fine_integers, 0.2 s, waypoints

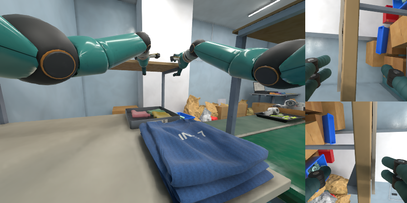R 878 -223 358, 97 15 -18, 17 4 98, 80, tips 0 -49 146, 12 48 147, -12 48 147. L 838 -24 359, 99 -6 -16, -16 -3 -99, 79, tips 0 49 145, 12 -48 146, -12 -47 146. Base. Head -6 9. Camera 194 -9 235, 98 -10 -15, -10 -99 0
87762,-22302,35846,12440,14671,12162,8007,0,-4911,14574,1151,4808,14689,-1151,4804,14689,83758,-2355,35895,-13229,13580,-11992,7929,0,4869,14536,1151,-4799,14636,-1152,-4741,14648,0,0,0,-1011,1499

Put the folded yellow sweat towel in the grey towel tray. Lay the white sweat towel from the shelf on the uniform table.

88270,-22253,35746,12434,14667,12160,8013,0,-4869,14555,1151,4843,14688,-1151,4840,14688,84265,-2307,35695,-13230,13579,-11999,7994,0,4899,14535,1151,-4834,14635,-1152,-4776,14647,-2,17,3,-1018,1500
